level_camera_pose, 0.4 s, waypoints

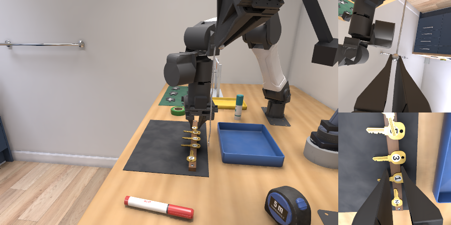R 75 266 587, -2 100 1, 100 2 -1, 19. L 83 20 357, -42 57 70, -86 0 -52, 9. Camera 328, 0 36 93, 100 0 0
R519566397498600501600502499019 L521505339458557570414500448009

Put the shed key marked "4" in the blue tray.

R521570408500598519600500504019 L521505339458557570414500448005
